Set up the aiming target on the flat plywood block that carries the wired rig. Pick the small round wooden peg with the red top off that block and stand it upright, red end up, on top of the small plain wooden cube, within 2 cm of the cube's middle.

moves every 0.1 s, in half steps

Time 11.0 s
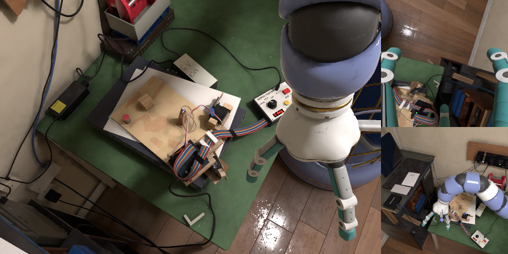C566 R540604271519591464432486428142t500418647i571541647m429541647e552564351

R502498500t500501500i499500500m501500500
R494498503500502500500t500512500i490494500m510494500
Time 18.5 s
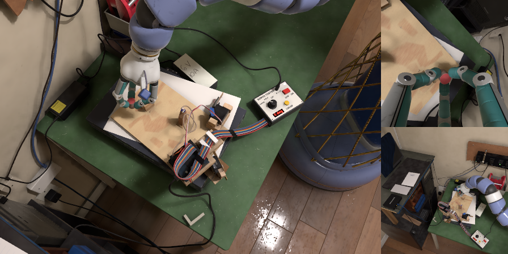C566 R459655334466590474411478541016t500485647i514508646m485508646e544608373

hold
hold
hold
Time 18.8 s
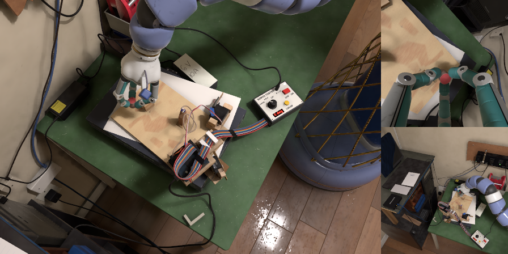C566 R460655334466591474411478541016t500485647i514508646m485508646e544608373

R509498506502502498500
R516496511501506496500
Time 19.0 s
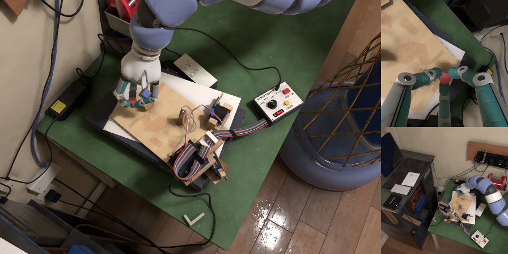C566 R460655334467591475411479541016t500485647i514508646m485508646e544608373

R526496522503510491500i493496497m509495496
R531498527504514489500
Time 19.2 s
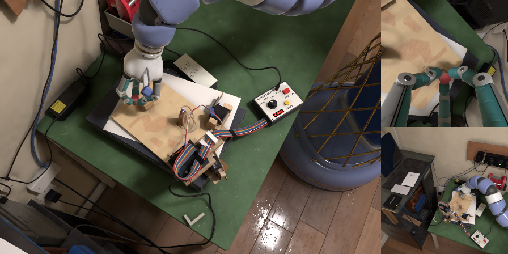C566 R462654336468592476412480543016t500485647i514508646m485508647e545608372

R533506527506514489500
R529516523506514489500
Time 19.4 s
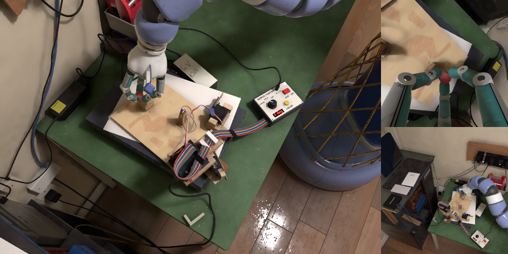C566 R464655339470593479413482547015t500485646i514508646m486508647e547608371

R519522513
R511522506
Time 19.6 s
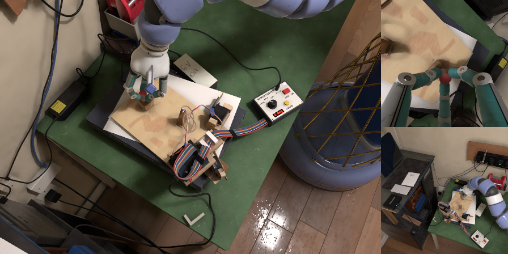C566 R466657340471594480414484549015t500486646i514508646m486508647e547608371

R506518501502502498500
R504512499
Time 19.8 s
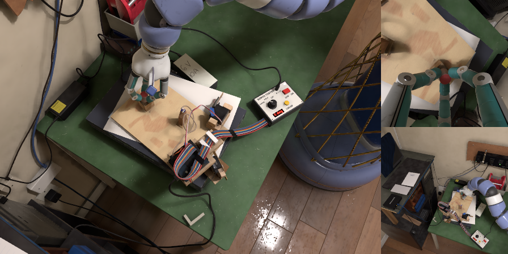C566 R466659340472594481414484549015t500486646i514508646m486508647e548609371

hold
hold
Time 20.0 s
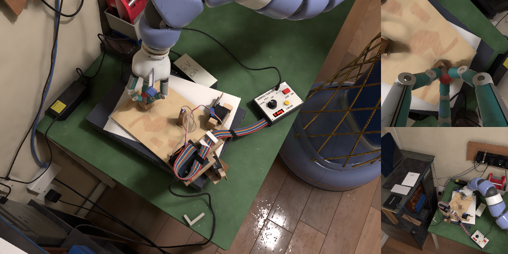C566 R466659340472594481414484549015t500486646i514508646m486508647e548610371

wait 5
Rt500504498i496498498m505497497
Rt500501500i499500500m501499500
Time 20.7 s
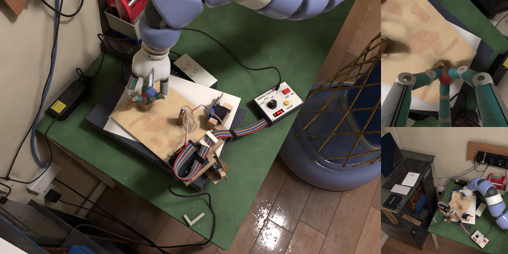C566 R466659340472594481414484549016t500485646i514508646m486509647e548610371

Rt500498500i502501500m498501500
Rt500496500i503502500m497502500
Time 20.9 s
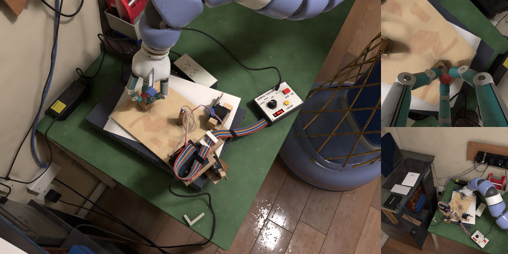C566 R466659340472594481414484549019t500484647i515509647m484509647e548610371

Rt500491500i507504500m493504500
Rt500491500i507504500m493504500
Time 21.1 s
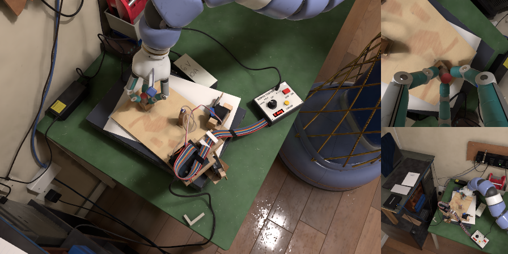C566 R466659340472594481414484549027t500479647i519511647m481511647e548610371

Ri505503500m495502500
Rm498501500
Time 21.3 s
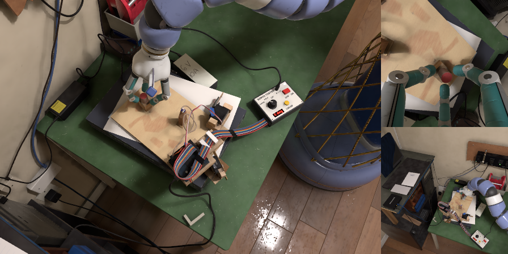C566 R466659340472594481414484549035t500475647i522513646m478513647e548610371

R502496500t500492500i507504500m493504500
R504490499t500490500i509505500m491505500
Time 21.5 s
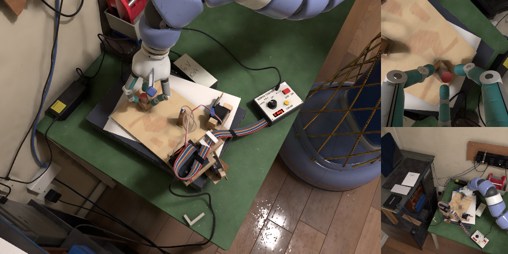C566 R466659340472594481414484549042t500471647i525514647m475514647e548610371

R506478501
R509460503
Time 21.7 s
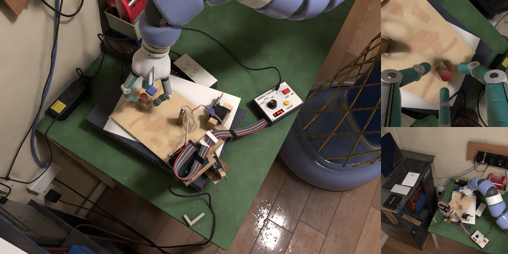C566 R466657340472594481414484549053t500465647i530517647m470517647e548609371

R513442506e508462490
R516426507e511446492
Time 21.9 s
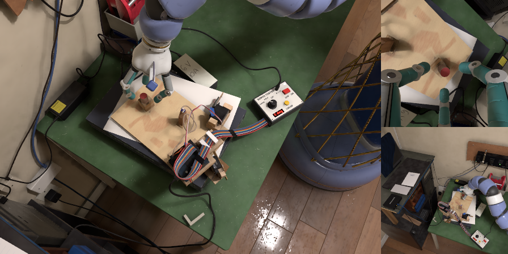C566 R467653341471594481414484549055t500465647i531518647m469518647e548607370

R516414509500500500500e506438491
R516408511
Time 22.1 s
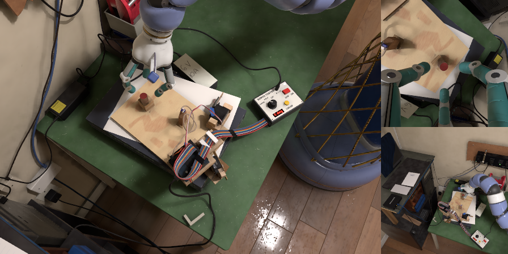C566 R469646342471594481414484549055t500465647i531518647m469518647e549602369

R516414511
R514432508
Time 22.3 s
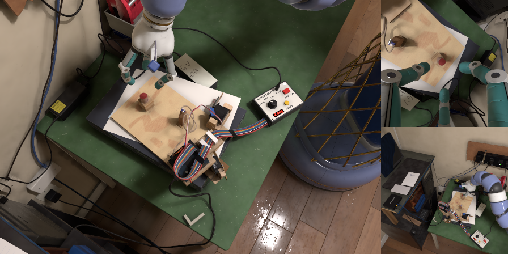C566 R470639342471594480414484549055t500465647i531518647m469518647e550598368

R511454504
hold
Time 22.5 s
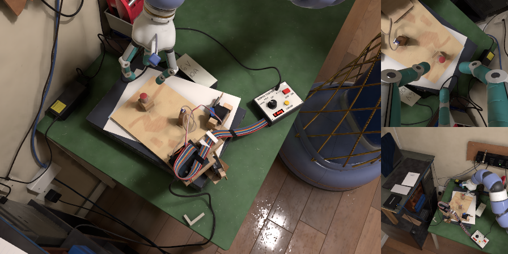C566 R470636343471594480414484549055t500465647i531518647m469518647e550596367

hold
hold
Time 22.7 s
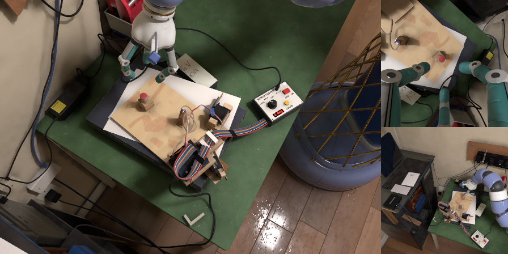C566 R470635343472594481414484549055t500465647i531518647m469518647e550595367

R502496500
hold
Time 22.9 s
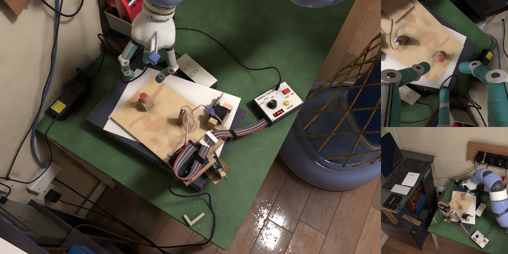C566 R470635343472594481414484549055t500465647i531518647m469518647e550595367

hold
hold
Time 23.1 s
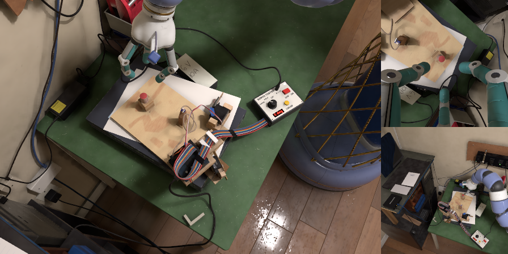C566 R470635343472594481414484549055t500465647i531518647m469518647e550595367

hold
hold
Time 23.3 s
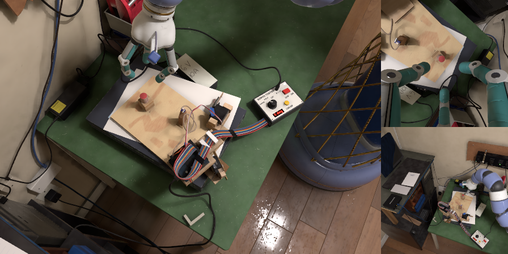C566 R470635343472594481414484549055t500465647i531518647m469518647e550595367

hold
hold
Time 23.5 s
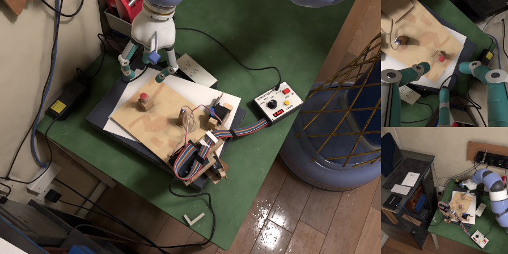C566 R470635343472594481414484549055t500465647i531518647m469518647e550595367

done
